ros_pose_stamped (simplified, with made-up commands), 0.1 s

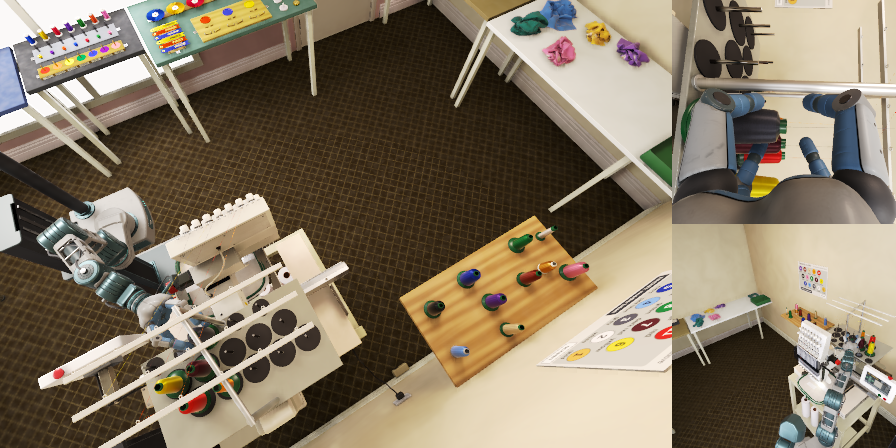R 337 -709 409, 55 -84 -4, -56 -40 72, 74, tips 0 -47 158, 46 0 158, 0 46 158, -48 0 158. Base. Camera 642 -947 1338, 19 33 -93, 87 -49 1
pose: {position: {x: 0.3365, y: -0.7093, z: 0.4094}, orientation: {x: 0.718, y: -0.065, z: 0.430, w: 0.544}}
gripper: {position: 0.0741}
thumb: {thumb_x: 0.0000, thumb_y: -0.0473, thumb_z: 0.1576}
index: {index_x: 0.0459, index_y: 0.0000, index_z: 0.1575}
middle: {middle_x: 0.0000, middle_y: 0.0458, middle_z: 0.1575}
ring: {ring_x: -0.0481, ring_y: 0.0000, ring_z: 0.1575}
base: {forward: 0.0000, left: 0.0000, turn_left: 0.000}

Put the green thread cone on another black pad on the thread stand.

pose: {position: {x: 0.3365, y: -0.7094, z: 0.4128}, orientation: {x: 0.718, y: -0.065, z: 0.430, w: 0.544}}
gripper: {position: 0.0744}
thumb: {thumb_x: 0.0000, thumb_y: -0.0477, thumb_z: 0.1576}
index: {index_x: 0.0470, index_y: 0.0000, index_z: 0.1575}
middle: {middle_x: 0.0000, middle_y: 0.0470, middle_z: 0.1575}
ring: {ring_x: -0.0479, ring_y: 0.0000, ring_z: 0.1575}
